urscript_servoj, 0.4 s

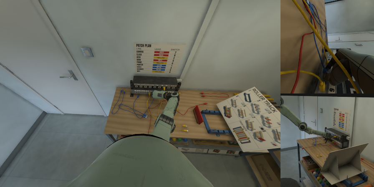R joints 27 38 38 66 -74 -154, 767 -121 71, 75 13 -65, -7 99 13, 0, tips 19 45 148, 22 72 151, 8 54 76, -13 52 67. Torso joints 764. Base. Head 2 51. Camera 102 4 889, 63 3 -78, 4 -100 0
servoj([0.4713, 0.6668, 0.6695, 1.1554, -1.2901, -2.6887])
rq_move(255)
set_thumb([0.019, 0.045, 0.148])
set_index([0.022, 0.072, 0.151])
set_middle([0.008, 0.054, 0.076])
set_ring([-0.013, 0.052, 0.067])
set_torso([0.764])
set_base([0.000, 0.000, 0.0000])
set_head([0.0419, 0.8896])

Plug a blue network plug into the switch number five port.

servoj([0.4748, 0.6290, 0.7433, 1.1488, -1.3003, -2.6644])
set_thumb([0.019, 0.043, 0.148])
set_index([0.023, 0.072, 0.151])
set_middle([0.008, 0.054, 0.075])
set_ring([-0.013, 0.052, 0.068])
set_base([0.000, 0.000, 0.0003])
